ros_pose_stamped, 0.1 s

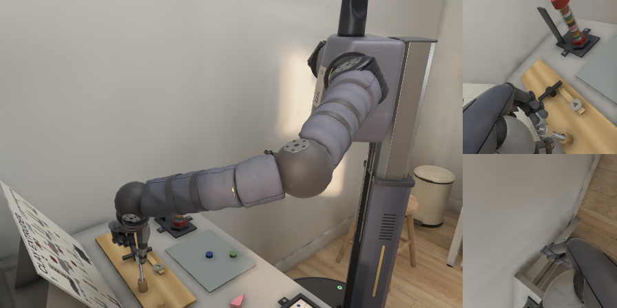R 272 -201 95, 94 32 11, 20 -25 -95, 96, tips 15 -12 123, 21 106 124, 4 106 125, -13 107 122, -28 104 102. L 553 392 119, 0 0 -100, -54 84 0, 27, tips 15 -26 124, 24 -68 125, 6 -68 125, -10 -40 66, -22 -39 60. Base. Camera 279 1027 638, 9 -92 -38, -100 -10 0
right_pose: {position: {x: 0.2723, y: -0.2012, z: 0.0955}, orientation: {x: -0.593, y: 0.303, z: -0.522, w: 0.534}}
right_gripper: {position: 0.0960}
right_thumb: {thumb_x: 0.0150, thumb_y: -0.0120, thumb_z: 0.1231}
right_index: {index_x: 0.0211, index_y: 0.1057, index_z: 0.1242}
right_middle: {middle_x: 0.0040, middle_y: 0.1063, middle_z: 0.1253}
right_ring: {ring_x: -0.0125, ring_y: 0.1067, ring_z: 0.1216}
right_little: {little_x: -0.0281, little_y: 0.1044, little_z: 0.1022}
left_pose: {position: {x: 0.5532, y: 0.3921, z: 0.1191}, orientation: {x: 0.284, y: -0.959, z: -0.002, w: 0.000}}
left_gripper: {position: 0.0270}
left_thumb: {thumb_x: 0.0152, thumb_y: -0.0260, thumb_z: 0.1242}
left_index: {index_x: 0.0239, index_y: -0.0682, index_z: 0.1251}
left_middle: {middle_x: 0.0060, middle_y: -0.0679, middle_z: 0.1250}
left_ring: {ring_x: -0.0099, ring_y: -0.0404, ring_z: 0.0660}
left_little: {little_x: -0.0215, little_y: -0.0389, little_z: 0.0595}
base: {forward: 0.0000, left: 0.0000, turn_left: 0.000}

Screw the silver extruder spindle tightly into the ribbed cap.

right_pose: {position: {x: 0.2721, y: -0.2013, z: 0.0955}, orientation: {x: -0.593, y: 0.303, z: -0.522, w: 0.534}}
right_thumb: {thumb_x: 0.0149, thumb_y: -0.0120, thumb_z: 0.1231}
left_pose: {position: {x: 0.5533, y: 0.3922, z: 0.1139}, orientation: {x: 0.284, y: -0.959, z: -0.002, w: 0.000}}
left_gripper: {position: 0.0286}
left_thumb: {thumb_x: 0.0155, thumb_y: -0.0249, thumb_z: 0.1243}
left_index: {index_x: 0.0246, index_y: -0.0685, index_z: 0.1253}
left_middle: {middle_x: 0.0060, middle_y: -0.0686, middle_z: 0.1259}
left_ring: {ring_x: -0.0099, ring_y: -0.0404, ring_z: 0.0665}
left_little: {little_x: -0.0215, little_y: -0.0389, little_z: 0.0601}
base: {forward: -0.0003, left: 0.0000, turn_left: 0.000}
